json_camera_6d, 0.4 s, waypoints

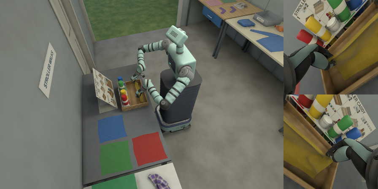R -81 -131 1749, 7 63 77, -97 23 -10, 0, tips 12 46 100, 18 45 104, 2 46 107. L -27 19 1641, 7 64 77, 97 -24 10, 0, tips 13 -35 103, 18 -45 105, 3 -46 103. Base. Camera 1356, -7 -64 -77
{"right": {"position": [-0.081, -0.131, 1.749], "rotation": [0.243, 0.741, -0.626, -0.968, 0.229, -0.104], "gripper": 0.000, "thumb": [0.012, 0.046, 0.100], "index": [0.018, 0.045, 0.104], "middle": [0.002, 0.046, 0.107]}, "left": {"position": [-0.027, 0.019, 1.641], "rotation": [-0.250, -0.734, 0.631, 0.965, -0.239, 0.104], "gripper": 0.000, "thumb": [0.013, -0.035, 0.103], "index": [0.018, -0.045, 0.105], "middle": [0.003, -0.046, 0.103]}, "base": [0.000, 0.000, 0.000]}

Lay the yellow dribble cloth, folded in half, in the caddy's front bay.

{"right": {"position": [-0.102, -0.110, 1.764], "rotation": [0.236, 0.743, -0.627, -0.970, 0.223, -0.101], "gripper": 0.000, "thumb": [0.017, 0.064, 0.088], "index": [0.016, 0.029, 0.096], "middle": [0.004, 0.030, 0.099]}, "left": {"position": [-0.044, 0.037, 1.653], "rotation": [-0.242, -0.740, 0.628, 0.968, -0.232, 0.099], "gripper": 0.000, "thumb": [0.014, -0.045, 0.098], "index": [0.017, -0.036, 0.101], "middle": [0.003, -0.044, 0.103]}, "base": [0.000, 0.000, 0.000]}
